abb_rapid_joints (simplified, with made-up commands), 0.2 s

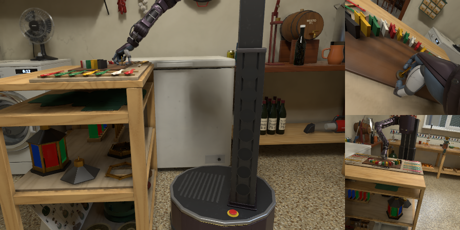R joints 73 22 -122 86 22 -38 106, 521 -14 852, -3 17 -98, 99 17 0, 20, tips 13 16 91, 14 62 91, 6 36 62, -8 33 55, -17 33 50. Torso joints 780. Base. Camera -140 1135 944, 31 -91 -27, -95 -32 -2
MoveAbsJ [73.5,22.4,-122.0,85.8,21.8,-37.5,105.7], v10, fine, tool0;
g_MoveTo 20.4;
Set_thumb [13.2,16.3,90.7];
Set_index [13.7,62.4,91.4];
Set_middle [5.6,36.3,62.0];
Set_ring [-7.9,33.4,55.2];
Set_little [-17.4,32.6,50.3];
Set_torso [779.9];
Set_base [0.0,0.0,0.0];

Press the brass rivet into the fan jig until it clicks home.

MoveAbsJ [73.2,22.4,-121.9,85.6,21.5,-37.5,105.8], v10, fine, tool0;
g_MoveTo 20.6;
Set_thumb [13.3,16.0,91.2];
Set_index [13.7,63.1,90.8];
Set_middle [5.6,36.3,62.1];
Set_ring [-7.9,33.4,54.8];
Set_little [-17.2,32.6,50.5];
Set_base [-0.2,-0.1,0.0];
